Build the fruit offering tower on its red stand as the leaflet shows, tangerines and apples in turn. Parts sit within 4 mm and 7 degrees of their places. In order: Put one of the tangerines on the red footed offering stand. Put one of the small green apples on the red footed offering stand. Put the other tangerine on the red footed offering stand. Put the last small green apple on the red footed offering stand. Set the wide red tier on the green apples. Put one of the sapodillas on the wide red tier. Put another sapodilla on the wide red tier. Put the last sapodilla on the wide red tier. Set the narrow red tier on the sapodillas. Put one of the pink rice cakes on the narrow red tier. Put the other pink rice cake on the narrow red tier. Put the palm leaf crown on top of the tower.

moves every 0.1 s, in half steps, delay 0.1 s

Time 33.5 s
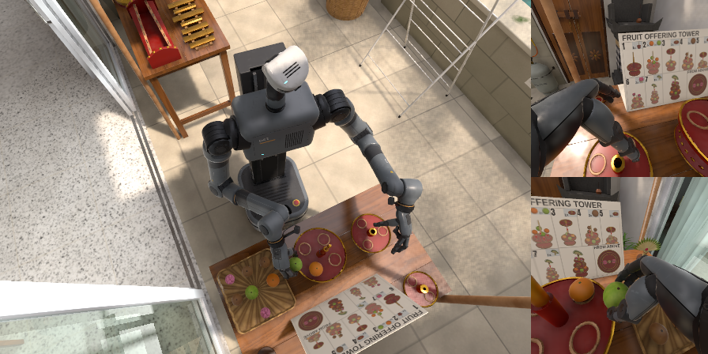C568 R523794277549587491482500402047t516514624i526578625m506577625r487542557e445797359 L612793300451583472450500587096t517513622i529394623m506393625r487459567e600787415

R534496559e496500496
R519498534502502500500e502500500
R510500519e506500503
R505500510
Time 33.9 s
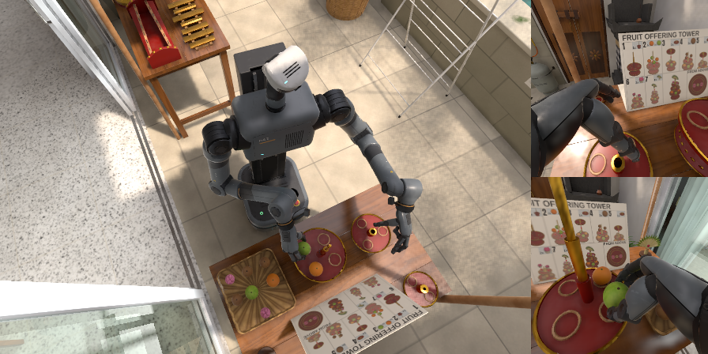C568 R530793290549587490479500402047t516514624i526578625m506577625r486543556e445798360 L612793300451583472450500587096t517513622i529394623m506393625r487459567e600787415

R503500506
hold
hold
hold
hold
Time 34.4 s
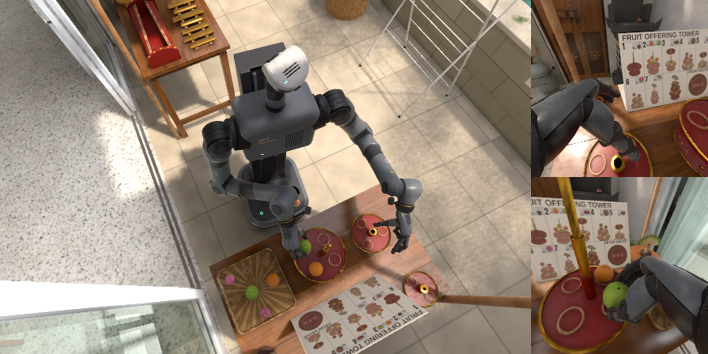C568 R531793291549587490479501402047t516514624i526578625m506577625r486543556e446798360 L612793300451583472450500587096t517513622i529394623m506393625r487459567e600787415

R508518497
R512536497498500502500
R508538497
R502530500t501508499i500497500m500495499
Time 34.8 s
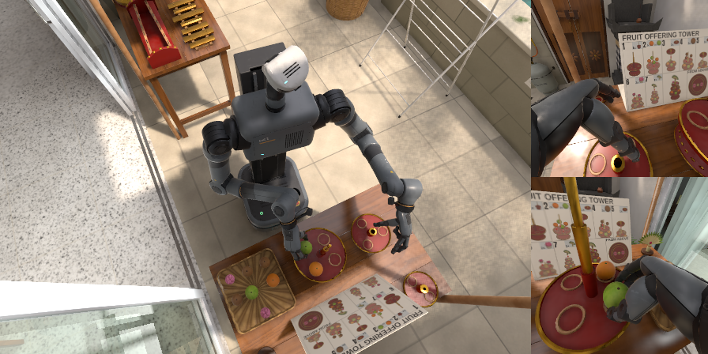C568 R533799290548587490479500402047t516514624i526578625m506577625r486543556e445798362 L612793300451583472450500587096t517513622i529394623m506393625r487459567e600787415

R500518500t500503500i500499500m500498500
Rt500499500i500501500m500501500
R500502500t500499500i500501500
Rt500498500i500502500m500502500
